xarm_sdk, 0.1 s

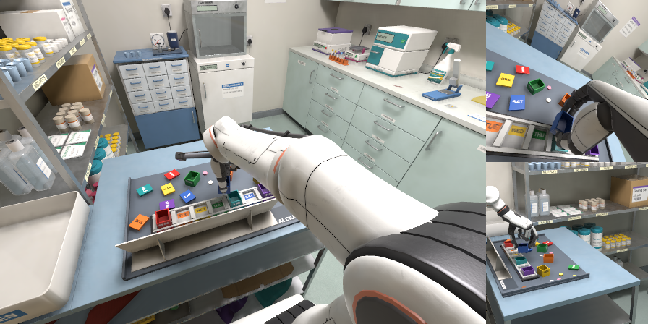R 539 7 112, 0 0 -100, 95 -30 0, 47, tips 22 33 177, 34 101 178, 9 101 178, -14 60 80, -31 60 72. Base. Camera 21 127 632, 72 -27 -64, -34 -94 0
arm.set_servo_cartesian([539.3, 6.6, 112.4, -179.9, -0.3, 72.5])
arm.set_gripper_position(295)
arm.move_thumb(22.0, 32.5, 176.8)
arm.move_index(33.6, 100.9, 178.1)
arm.move_middle(9.4, 101.4, 177.8)
arm.move_ring(-14.1, 60.3, 79.8)
arm.move_little(-31.2, 59.9, 72.5)
base.move(0.0, 0.0, 0.0)

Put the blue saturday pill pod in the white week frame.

arm.set_servo_cartesian([530.0, -24.9, 113.1, -180.0, -0.2, 78.4])
arm.set_gripper_position(203)
arm.move_thumb(23.2, 44.6, 174.7)
arm.move_index(33.4, 94.6, 176.9)
arm.move_middle(9.2, 96.3, 176.6)
arm.move_ring(-14.3, 60.6, 79.7)
arm.move_little(-30.7, 59.9, 72.3)
